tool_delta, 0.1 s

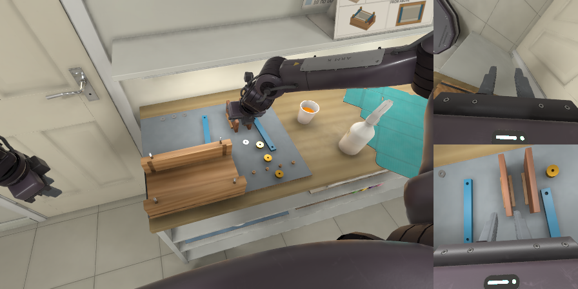R 77 558 523, -17 88 45, 97 8 21, 28. L -429 509 232, -5 98 17, -72 -15 68, 32. Base. Head -16 54. Camera 659, 0 81 59, 100 0 0

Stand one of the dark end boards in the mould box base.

R509504510495503490500 L500500500
